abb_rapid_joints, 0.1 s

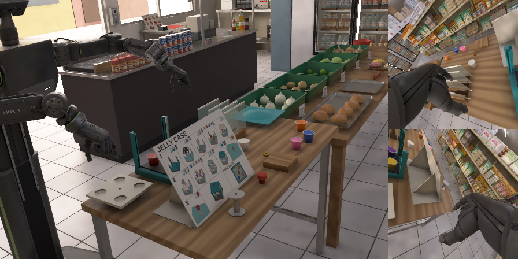R joints 79 61 -82 99 75 -53 16, 574 -256 296, 0 0 -100, 91 43 0, 43, tips 13 1 104, 13 77 105, 5 36 62, -8 34 55, -18 33 50. L joints 85 79 -91 103 56 -62 59, 531 444 296, 1 0 -100, -90 -43 -1, 43, tips 13 -1 104, 12 -77 106, 5 -37 62, -8 -34 55, -18 -33 50. Torso joints 849. Base. Camera 1222 -1083 763, -36 86 -37, 93 36 -8
T_ROB_R: MoveAbsJ [79.4,61.2,-82.5,99.5,75.0,-53.0,16.2], vmax, fine, tool0;
T_ROB_R: g_MoveTo 42.8;
T_ROB_R: Set_thumb [12.8,1.3,104.5];
T_ROB_R: Set_index [12.5,77.0,105.3];
T_ROB_R: Set_middle [5.3,36.4,61.9];
T_ROB_R: Set_ring [-8.1,34.1,55.4];
T_ROB_R: Set_little [-18.0,32.5,49.9];
T_ROB_L: MoveAbsJ [85.2,79.1,-91.1,103.2,56.0,-61.6,59.2], vmax, fine, tool0;
T_ROB_L: g_MoveTo 43.1;
T_ROB_L: Set_thumb [12.5,-1.1,104.5];
T_ROB_L: Set_index [12.3,-76.8,105.7];
T_ROB_L: Set_middle [5.2,-36.9,62.3];
T_ROB_L: Set_ring [-7.9,-33.9,55.4];
T_ROB_L: Set_little [-17.8,-32.9,50.1];
Set_torso [849.0];
Set_base [0.0,0.0,0.0];

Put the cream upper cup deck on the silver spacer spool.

T_ROB_R: MoveAbsJ [76.8,62.3,-83.0,103.1,70.4,-50.7,23.9], vmax, fine, tool0;
T_ROB_R: g_MoveTo 42.0;
T_ROB_R: Set_thumb [12.8,1.8,104.5];
T_ROB_R: Set_index [12.6,77.9,105.3];
T_ROB_R: Set_middle [5.4,36.4,62.0];
T_ROB_R: Set_ring [-8.0,33.8,54.6];
T_ROB_R: Set_little [-17.5,32.4,49.6];
T_ROB_L: MoveAbsJ [85.1,78.2,-90.7,106.3,55.5,-64.7,63.1], vmax, fine, tool0;
T_ROB_L: g_MoveTo 41.3;
T_ROB_L: Set_thumb [12.5,-3.6,104.5];
T_ROB_L: Set_index [12.3,-75.9,105.7];
T_ROB_L: Set_middle [5.2,-36.9,62.4];
T_ROB_L: Set_ring [-7.9,-33.9,54.8];
T_ROB_L: Set_little [-17.3,-32.9,49.6];
Set_base [0.1,0.1,0.0];
